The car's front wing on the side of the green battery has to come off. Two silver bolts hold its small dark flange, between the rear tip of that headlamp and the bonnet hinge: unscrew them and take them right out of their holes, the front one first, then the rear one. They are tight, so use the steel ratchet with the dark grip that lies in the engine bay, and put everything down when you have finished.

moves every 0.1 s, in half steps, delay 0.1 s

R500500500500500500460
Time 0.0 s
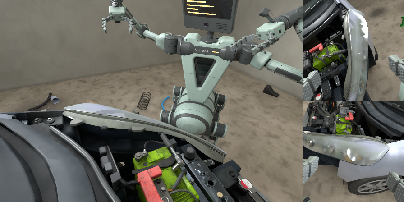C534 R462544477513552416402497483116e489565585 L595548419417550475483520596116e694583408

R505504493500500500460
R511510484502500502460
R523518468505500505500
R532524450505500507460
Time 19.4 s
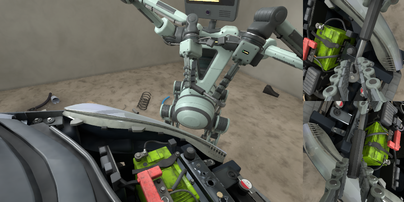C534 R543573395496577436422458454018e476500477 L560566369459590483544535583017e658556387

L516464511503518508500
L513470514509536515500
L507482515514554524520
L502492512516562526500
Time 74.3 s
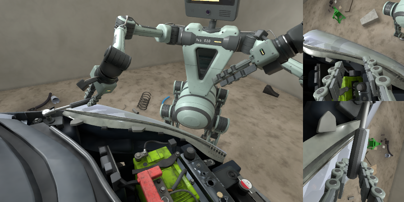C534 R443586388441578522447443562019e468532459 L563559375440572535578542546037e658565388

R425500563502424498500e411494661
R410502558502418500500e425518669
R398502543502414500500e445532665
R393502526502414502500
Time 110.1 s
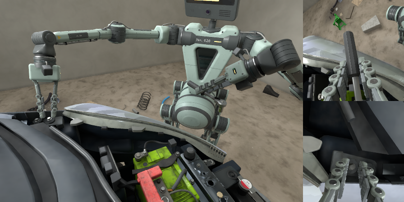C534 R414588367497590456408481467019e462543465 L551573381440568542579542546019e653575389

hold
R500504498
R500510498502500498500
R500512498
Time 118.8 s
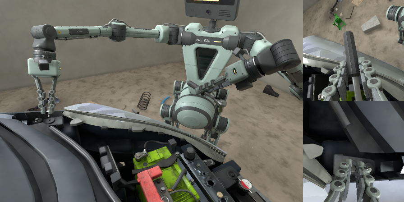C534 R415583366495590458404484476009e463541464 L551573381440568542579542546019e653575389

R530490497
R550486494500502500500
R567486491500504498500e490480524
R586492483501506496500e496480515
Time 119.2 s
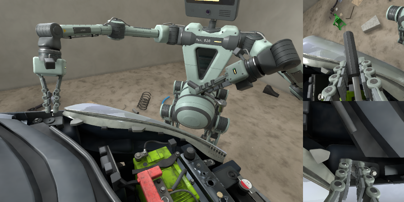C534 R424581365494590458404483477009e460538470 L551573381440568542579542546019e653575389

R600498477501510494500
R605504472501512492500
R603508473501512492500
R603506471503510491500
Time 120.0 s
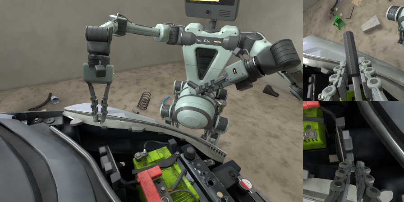C534 R469583354496592460400493494009e466534462 L551573381440568542579541546019e653575389

R605508470501512492500e534486462
R603508471501512492500
R601512473501510494500
R591534475501508494500
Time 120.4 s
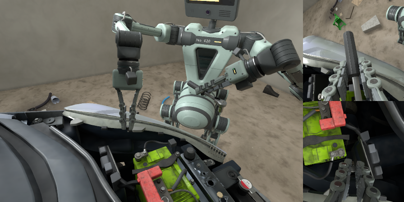C534 R494585347497592462400498504009e475531452 L551573381440568542579542546019e653575389

R577556477499508494500
R550566485
R529564491
R513550496
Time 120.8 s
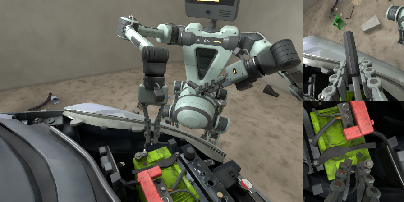C534 R506597343497592462400501508009e479537446 L551573381440568542579542546019e653575389

R508536497500500500500
R506526499
R504520499
R502512500
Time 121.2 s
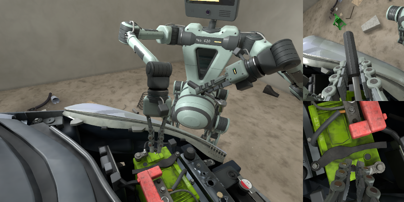C534 R508604343498592462400501508009e480540445 L551573381440568542579542546019e653575389

hold
hold
hold
R500502500
R500504500
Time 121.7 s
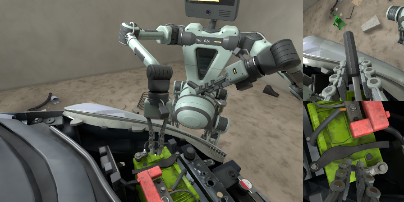C534 R509606343498592462400501508009e480540445 L551573381440568542579542546019e653575389

R500506500
R500506500
R500506500
R500504500
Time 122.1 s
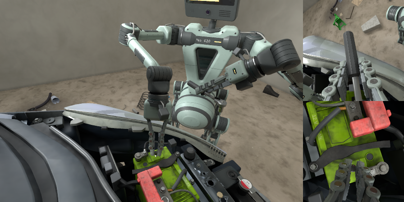C534 R509607342498592462400501508009e480541445 L551573381440568542579542546019e653575389

hold
hold
R500502500
R500504500
hold
hold
R500502500
R500500500500500500512
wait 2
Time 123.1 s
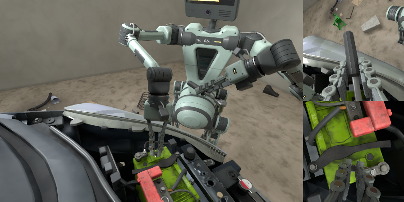C534 R509607342497592462400501508009e480541445 L551573381440568542579542546019e653575389

hold
hold
hold
hold
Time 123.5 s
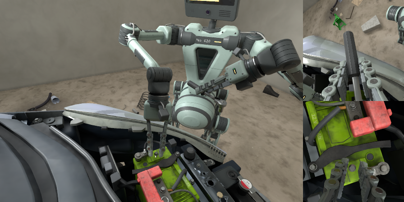C534 R509607342498592462400501508021e480541445 L551573381440568542579542546019e653575389

hold
hold
hold
hold
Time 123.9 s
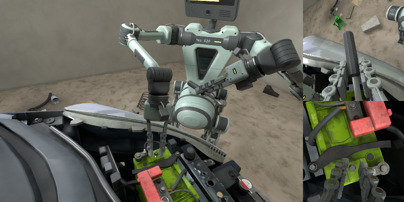C534 R509607342498592462400501508021e480541445 L551573381440568542579542546019e653575389

R500490500
R500482500
R500470502
R501458504
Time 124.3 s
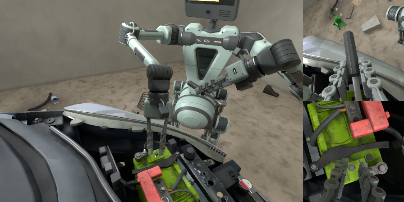C534 R509602343498592462400501508021e479539445 L551573381440568542579542546019e653575389

R503438518498496502500
R508422535497492505513e483452529
R514422557493486509500
R518432572492482512500
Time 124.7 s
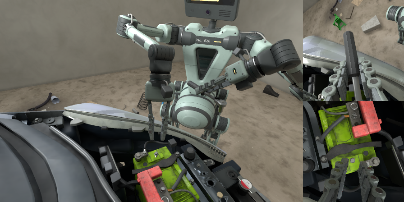C534 R510588350496591458400497502022e475530452 L551573381440568542579542546019e653575389

R519438580492482512500
R520438582494482511500
R520440582494480511500
R522440582492480512500
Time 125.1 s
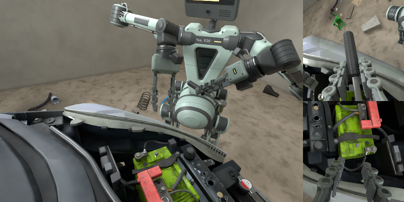C534 R515574368495587451402487488034e467522466 L551573381440568542579542546019e653575389

R524442583492480512500e478470562
R530446584492478512500e484472560
R542460582492476513500
R556476580490474516500
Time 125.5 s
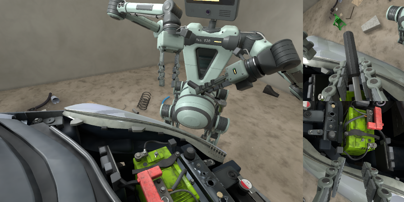C534 R522563387495582444407476473034e463517479 L551573381440568542579542546019e653575389

R567490576489474516500
R573498571488474514500e506478513
R574510556490474514500
R571518537492476513500
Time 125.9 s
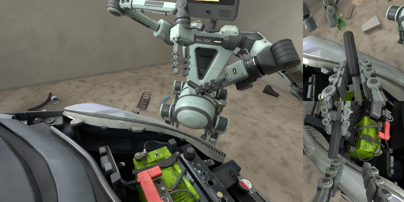C534 R537562402497576435417462459034e464513482 L551573381440568542579542546019e653575389

R547522504495486509500
R523520480
R507512481
R501504492
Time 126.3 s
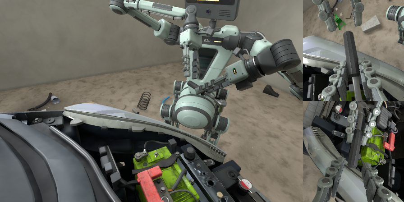C534 R544566401498575434421458455034e467512476 L551573381440568542579541546019e653575389

hold
R500500500
R500502500
R499508494
R500516486
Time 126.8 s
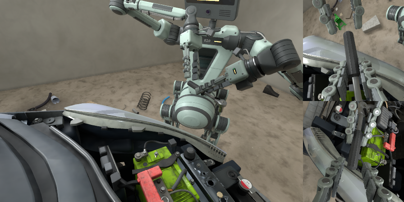C534 R543567400498575434421458455034e467512475 L551573381440568542579542546019e653575389

R501522482500498498500
R499524482
R497520484
R500516488e505502491
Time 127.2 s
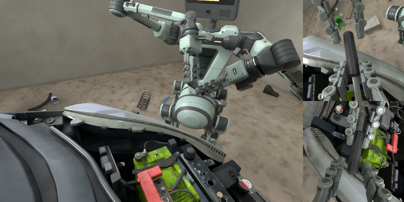C534 R543571396500575434421459454034e467515472 L551573381440568542579542546019e653575389

R501510494
hold
R500500500
R500500500500500500466
hold
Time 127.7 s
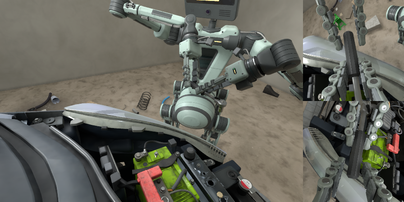C534 R543573395500575434421459454034e467515472 L551573381440568542579542546019e653575389

hold
hold
hold
hold
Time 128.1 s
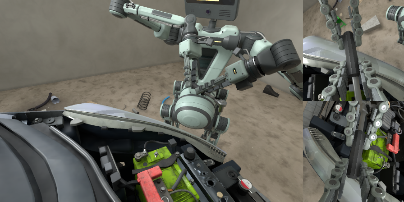C534 R543573395500575434421459454019e467515472 L551573381440568542579541546019e653575389

hold
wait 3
L500498500500500500515
hold
hold
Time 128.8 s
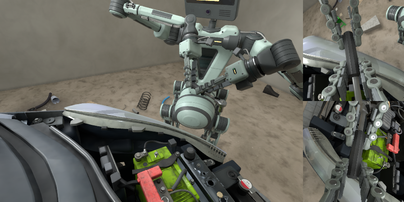C534 R543573395500575434421459454019e467515472 L551573381440568542579541546019e653575389

hold
L500500500
hold
hold
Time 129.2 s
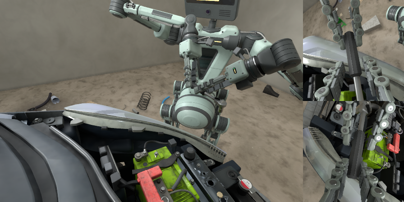C534 R543573395499575434421459454019e468515472 L551573381440568542579542546034e653574389

hold
L511488492500500500503
L526474484
L540460473
R500498500 L547450468
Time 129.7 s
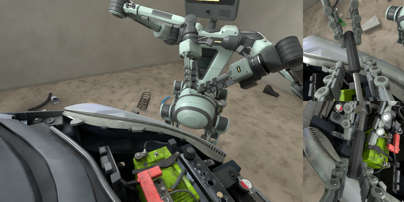C534 R543573395499575434421459454019e468515472 L555569378440568542579542546035e655572389

L542456473500498502500
R498498500 L529470481
R486496500500502500500 L514484489500500500500
R470496501500506500500
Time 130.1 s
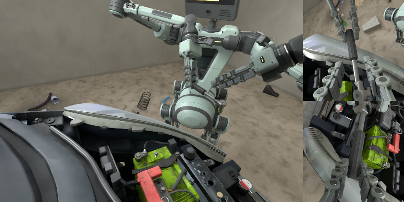C534 R542573395499575434421459454019e467515473 L563560373439567541578542546037e657568388

R447494501500508500500
R425492502502512502500
R405490504502516502500e468516560
R393490502503516504500e468518566
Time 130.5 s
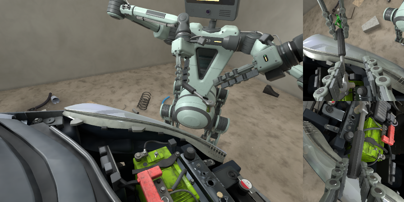C534 R529572395494576435418459459019e461519483 L563560373439567541578542546037e657568388

R389490502503518504500e472524562
R389490502503518504500e475524557
R389488502503518504500
R389488504503518504500
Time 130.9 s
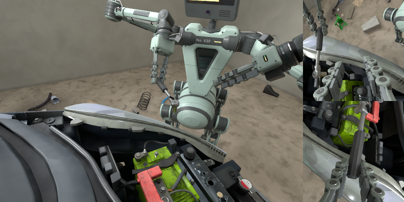C534 R505569396484578439415458469019e455524496 L563560373439567541578542546037e657568388

R389490504505518503500
R389490502505518505500e491514534
R389490502503518506500e493512532
R389488502501518504500e494514527
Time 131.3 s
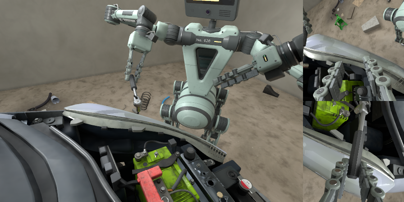C534 R476567397473579446412457480019e452529504 L563561373439567541578542546037e657568388

R389488502503518504500
R391488502503518504500
R389490502503518506500
R389490504503516506500
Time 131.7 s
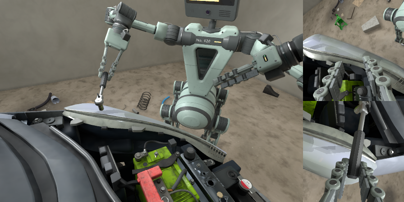C534 R451565397464580452411455491019e451531507 L563560373439567541578542546037e657568388

R389488504503516504500e500498500
R389486502503518504500e501494496
R391488500503518506500e502494488
R397496501503518506500e503496483
